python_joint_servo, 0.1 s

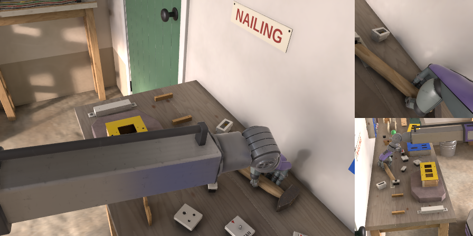R joints 9 86 319 20 -54 -34, 939 -71 15, 0 0 -100, 95 32 0, 24, tips 16 27 122, 22 66 123, 4 65 123, -13 67 119, -28 63 108. Torso joints 586. Base. Camera 502 -407 601, 37 69 -62, 89 -45 3
arm.servo_j([0.153, 1.509, 0.319, 0.348, -0.950, -0.596])
arm.gripper.move(0.024)
arm.move_thumb(0.016, 0.027, 0.122)
arm.move_index(0.022, 0.066, 0.123)
arm.move_middle(0.004, 0.065, 0.123)
arm.move_ring(-0.013, 0.067, 0.119)
arm.move_little(-0.028, 0.063, 0.108)
torso.move(0.586)
base.move(0.000, 0.000, 0.000)

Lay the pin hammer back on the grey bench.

arm.servo_j([0.156, 1.508, 0.312, 0.299, -0.926, -0.506])
arm.gripper.move(0.009)
arm.move_thumb(0.018, 0.058, 0.109)
arm.move_index(0.020, 0.048, 0.118)
arm.move_middle(0.005, 0.055, 0.119)
arm.move_ring(-0.013, 0.063, 0.118)
